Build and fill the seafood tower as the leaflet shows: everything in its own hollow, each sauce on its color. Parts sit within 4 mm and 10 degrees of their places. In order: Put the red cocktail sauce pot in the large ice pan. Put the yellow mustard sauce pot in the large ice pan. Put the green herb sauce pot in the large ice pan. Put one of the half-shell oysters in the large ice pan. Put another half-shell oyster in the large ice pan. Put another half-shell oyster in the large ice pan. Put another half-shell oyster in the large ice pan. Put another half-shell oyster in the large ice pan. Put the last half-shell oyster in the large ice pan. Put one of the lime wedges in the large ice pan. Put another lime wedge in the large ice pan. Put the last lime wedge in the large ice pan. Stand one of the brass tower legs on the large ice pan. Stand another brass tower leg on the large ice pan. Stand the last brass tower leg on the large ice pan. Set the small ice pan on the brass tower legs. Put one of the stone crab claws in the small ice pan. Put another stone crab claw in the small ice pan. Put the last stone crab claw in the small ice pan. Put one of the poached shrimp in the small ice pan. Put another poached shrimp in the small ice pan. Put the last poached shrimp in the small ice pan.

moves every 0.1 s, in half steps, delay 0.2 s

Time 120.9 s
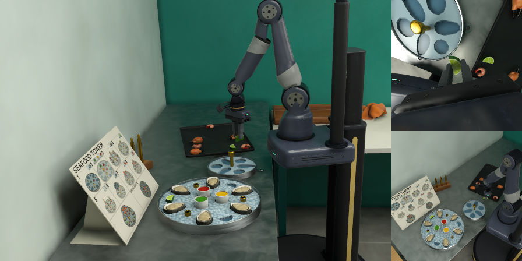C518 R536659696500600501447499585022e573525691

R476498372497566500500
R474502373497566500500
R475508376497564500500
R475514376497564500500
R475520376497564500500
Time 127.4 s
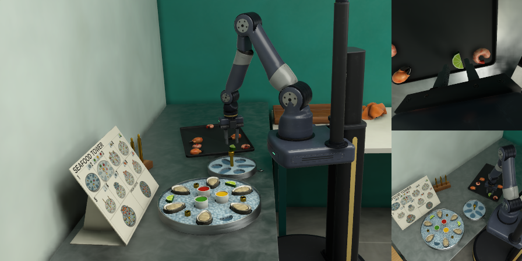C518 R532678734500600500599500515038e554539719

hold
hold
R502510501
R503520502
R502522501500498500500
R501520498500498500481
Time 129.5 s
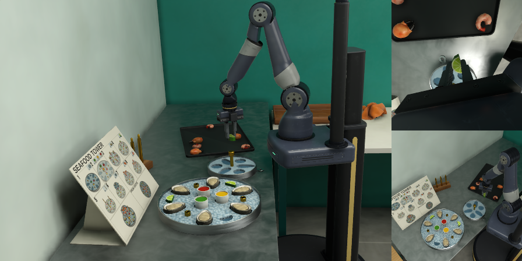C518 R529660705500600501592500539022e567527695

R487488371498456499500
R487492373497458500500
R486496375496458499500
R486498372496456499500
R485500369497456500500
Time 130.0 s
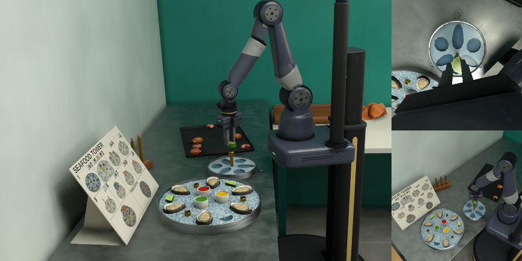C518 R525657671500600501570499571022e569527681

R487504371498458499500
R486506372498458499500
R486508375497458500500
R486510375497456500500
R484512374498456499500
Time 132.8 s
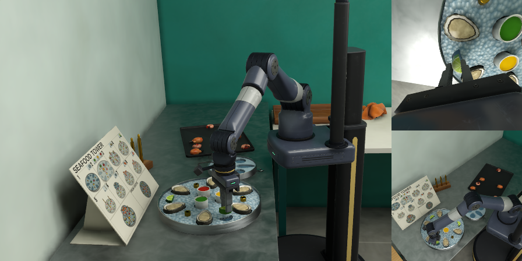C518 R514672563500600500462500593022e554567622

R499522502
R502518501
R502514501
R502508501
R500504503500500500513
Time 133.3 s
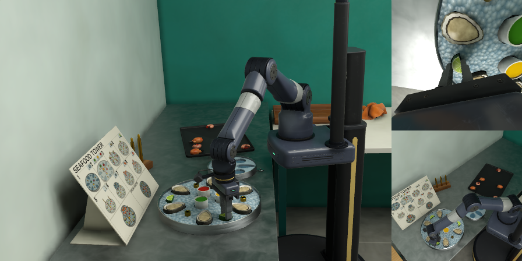C518 R513678563500600500462500593022e552571621

hold
hold
R502498501
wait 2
R500480503
R499460507
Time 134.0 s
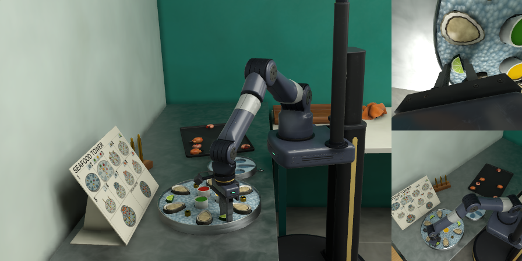C518 R513679563500600500462500593035e552572620

R485436529
R468424554
R451426576
R443440590
R438452599
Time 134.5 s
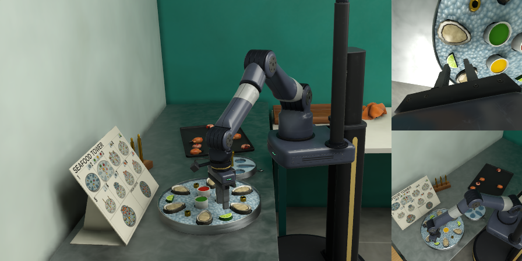C518 R508665571500600500462500593035e552560630

R436458605
R435464606
R435468606
R435472606
R433474605
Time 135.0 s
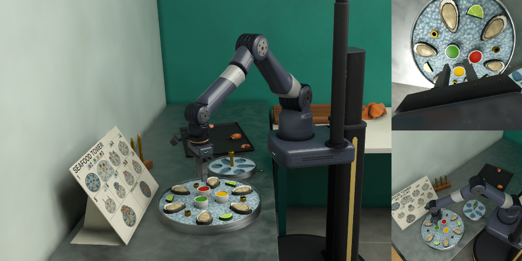C518 R491654598500600500462500593035e546551646

R433476608
R436478605
R433480608
R433482608
R433482608
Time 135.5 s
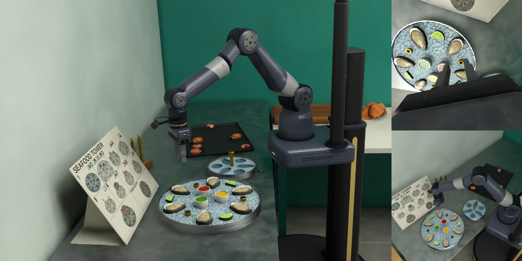C518 R473647626500600500462500592035e539549660

R435484606
R435486606
R435488606
R435488606
R435490606
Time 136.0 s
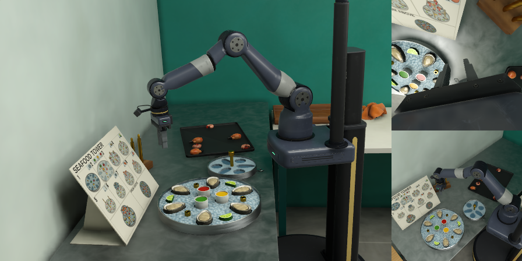C518 R455643655500600500462500593035e530554674

R436492605
R435494606
R436496605
R440498596
R457502571
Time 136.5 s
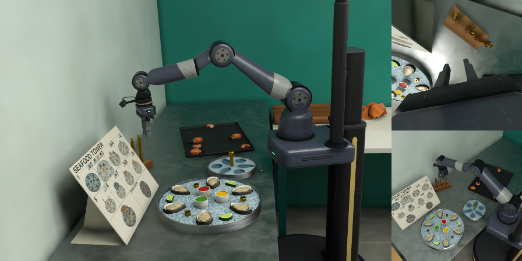C518 R436641683500600500462500593035e518569687

R475504542
R488502521
hold
hold
hold
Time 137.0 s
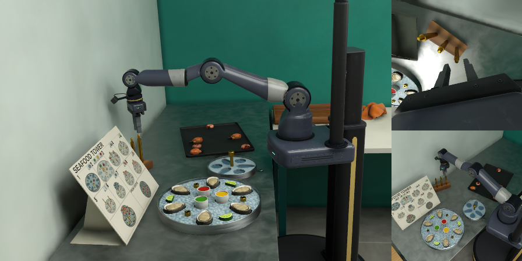C518 R428642697500600500462500593035e512581692

hold
hold
R502498497
hold
R501500498
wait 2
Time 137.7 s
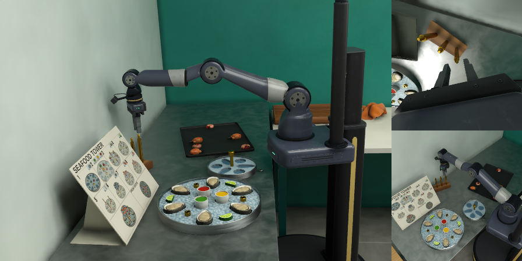C518 R428642696500600500462500593035e512581692

R503528500
R504558498
R504568498
R503558500
R504552501
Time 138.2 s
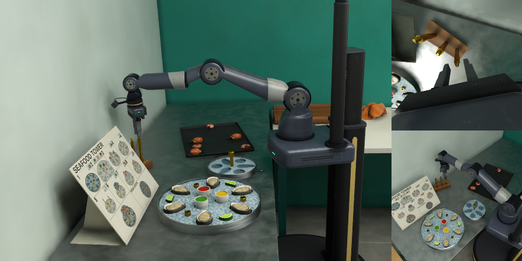C518 R428650696500600500462500593035e511582692

R502544501
R502532501
R502522501499498502473
R503512500
R503506500500500500500
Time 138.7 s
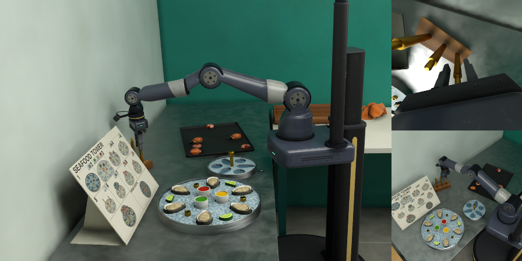C518 R428663696500600500462500592035e510586692

hold
hold
hold
hold
R502480501
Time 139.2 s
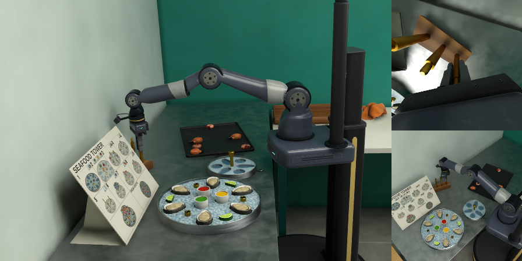C518 R428664696500600500462500592015e510586692

R503456500
R509422492
R522402479
R544404456
R566424435
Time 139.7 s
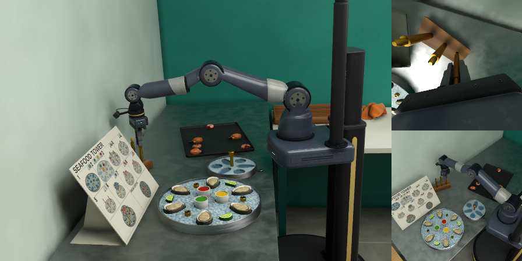C518 R429653694500600500462500592015e513577691

R581444419
R589460412
R591476409
R589486409
R589494409
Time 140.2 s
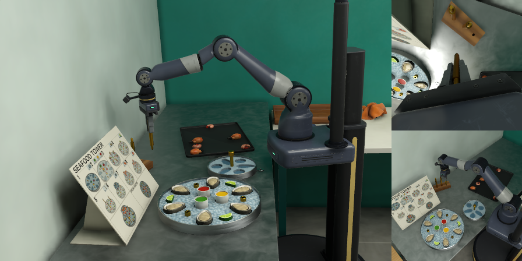C518 R448637675499600500462499592015e531551681

R593498407
R591502409
R590506411
R587510411
R589512409
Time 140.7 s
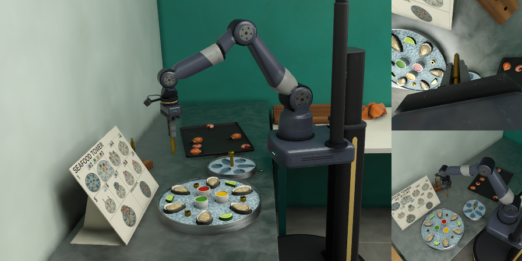C518 R473637650499600500462499592015e546539671

R591514409
R589516412
R590520411
R587522411498502499500
R587524411
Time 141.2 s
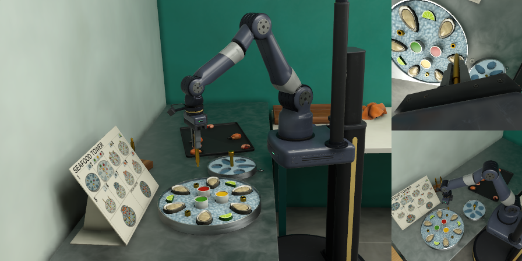C518 R497641625499600500462499592015e557536661

R590526411
R584526416
R578528424
R556524445
R536518467
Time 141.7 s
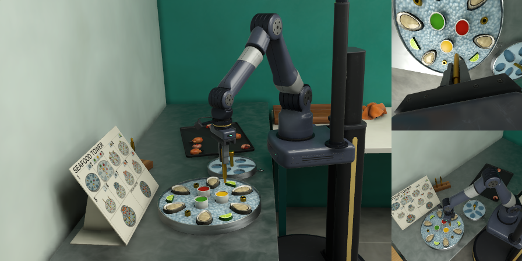C518 R520649601500600500462499593015e564538649

R517508485
hold
hold
hold
hold
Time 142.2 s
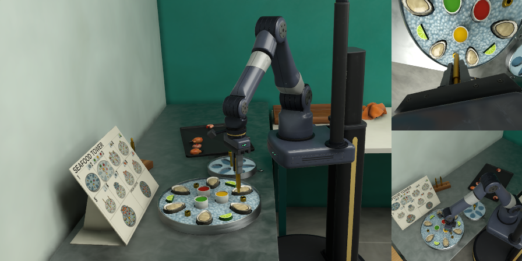C518 R526652594500600500462500593015e565539646

hold
R499498504
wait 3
R515504497
R528508494499500502500
R525512494
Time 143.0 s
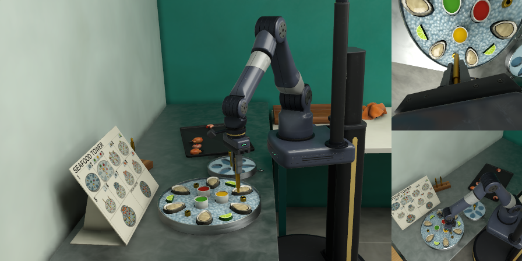C518 R526652594500600500462500593015e566539645

R511512499
R504516501
R503516502
R502518501
R502518501
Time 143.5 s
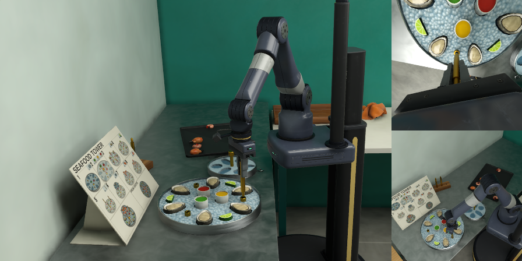C518 R531656593500600500462500593015e566540643

R503518502
R502514504
R500508503
hold
hold
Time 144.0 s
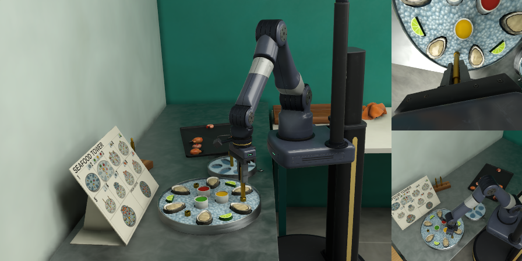C518 R530661593499600499462500593015e565542641

R503500502500500500517
hold
hold
hold
hold
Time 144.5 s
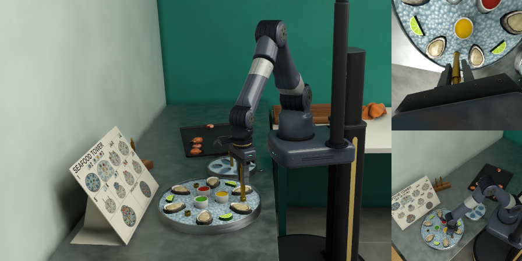C518 R531661593499600500462500593032e565542641

hold
R499480502
R500458500
R502426501
R499402504
R486394515
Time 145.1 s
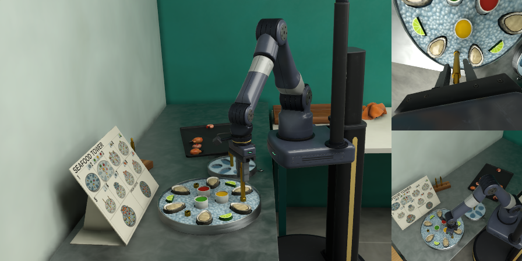C518 R531655593499600500462500593032e568538645

R468404528
R442424551
R420448570500500503500
R407466580499500504500
R406480581
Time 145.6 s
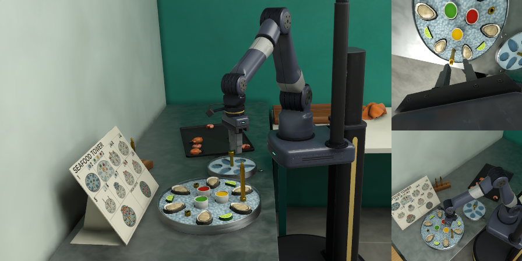C518 R521631601499600499462500593032e570531658

R405490583499500504500
R405496583
R405502583499500504500
R404506585499500504500
R404508585499500504500
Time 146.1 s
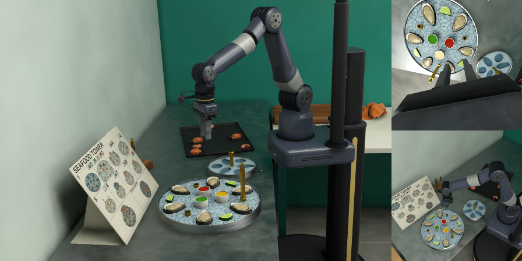C518 R496627622496600498462501593032e561533666

R404510585499500504500
R406512581499500507500
R404514585
R406516581499500504500
R405518583498500506500
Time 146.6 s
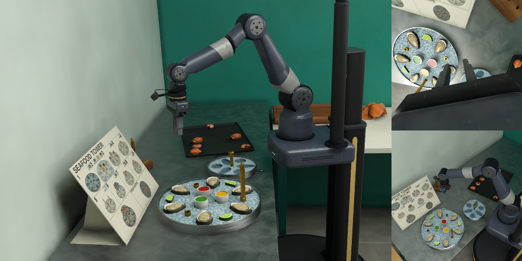C518 R469630645492600496462500593032e546539672

R405518583
R407518580499500504500
R407522580499500504500
R408524578499500507500
R411526578
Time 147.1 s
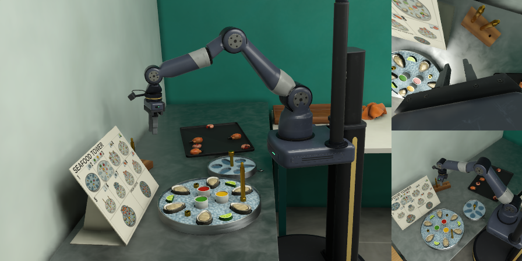C518 R443635667490599495462501592032e528554680

R420524570499500504500
R440520554
R463512534
R483504515
hold
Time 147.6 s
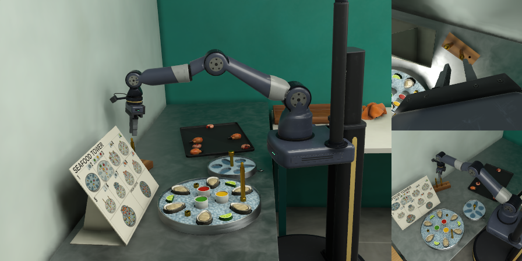C518 R422641684487599494462500592032e514576688

hold
hold
R502498501
R502502501
R503528500
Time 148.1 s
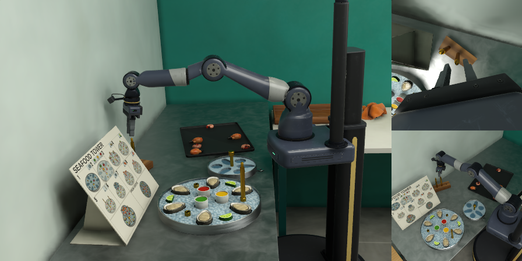C518 R421642685486599494462500592032e513577688

R504556498
R501564498
R503558500
R503554500
R502542501
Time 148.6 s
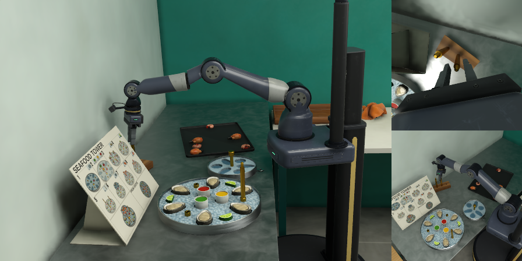C518 R421655685487599494462500592032e512581688

R502534501
R502522501500500500476
R502512501
R502506501
hold
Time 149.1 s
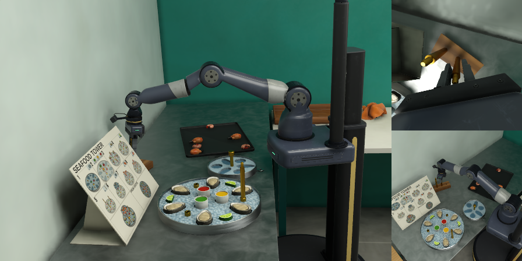C518 R421663685486599494462500592018e511584688

hold
R502484501
R504462498
R512432491
R526416480
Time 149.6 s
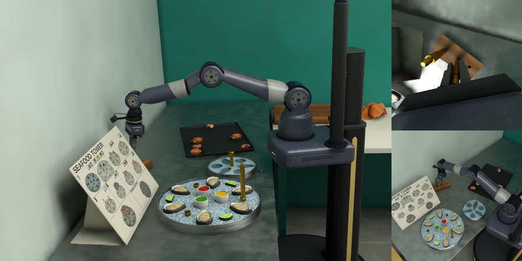C518 R421660685486599494462500592015e511582688

R550424455
R575450434
R590470421500500500500
R594482416
R594494416
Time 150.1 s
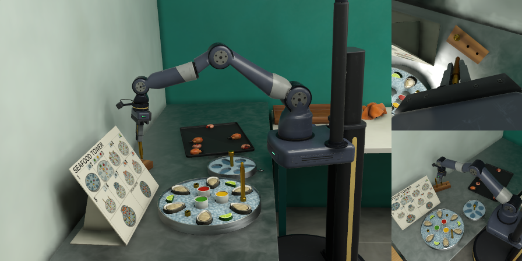C518 R436645671486599494462500592015e524559681

R591502419
R594508419498500499500
R591512419
R594514416
R590516421
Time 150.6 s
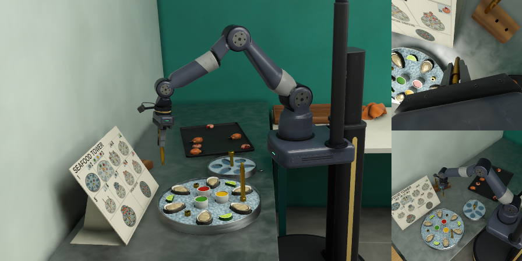C518 R461646648486599494462500593015e539545671

R589518422
R580518430
R559512450
R539508470
R518502486
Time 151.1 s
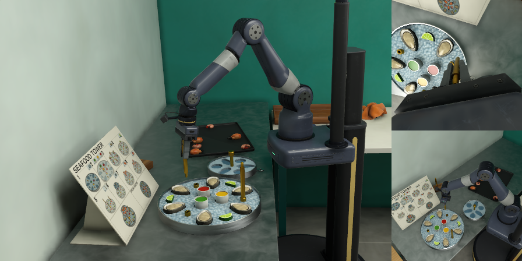C518 R482651629486599494462500593015e549540663

R507500498
hold
hold
R515502497
R526506493
R523508493500500500500
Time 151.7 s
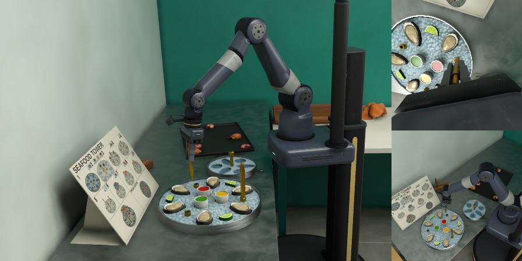C518 R484652627486599494462500593015e550540661

R512512497
R504514501
R502516501
R502518501
R502520501
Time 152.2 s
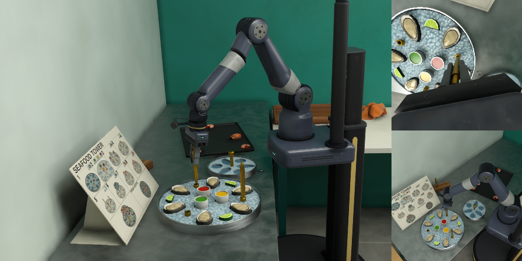C518 R488656625486599494462500593015e550540660

R503518502
R503514502
R503508502
hold
hold
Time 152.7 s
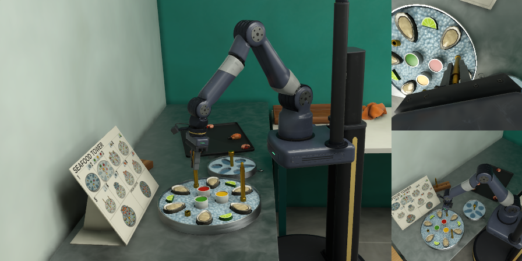C518 R488660625486599494462500593015e548542659

R503502502501500498517
hold
hold
hold
hold
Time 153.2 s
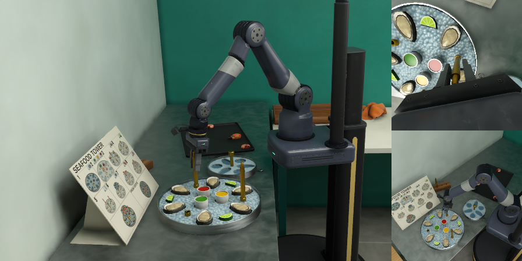C518 R488661625486599495462500593032e547543659

hold
R500480503
R500454503
R500420500
R499394502
R487380510
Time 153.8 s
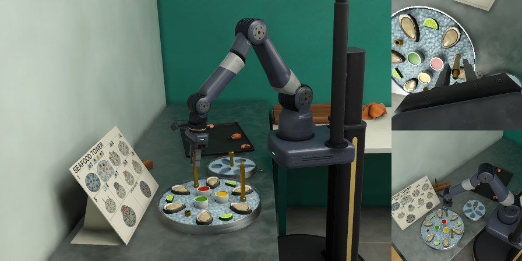C518 R488652625487599495462500593032e552539661

R470384522499500502500
R442408541
R416434559498500503500
R397466570498500503500
R392488573498500506500
